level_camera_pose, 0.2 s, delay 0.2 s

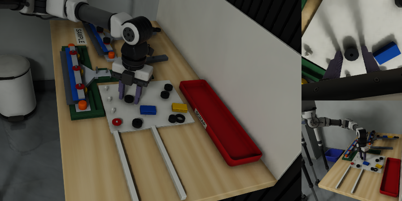R 8 520 631, 0 100 -1, 95 -1 -30, 41. Base. Camera 536, 9 64 77, 99 -15 0
R502630408500600499595499470041 B500500500

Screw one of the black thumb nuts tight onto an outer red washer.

R502630408500600499595499470024
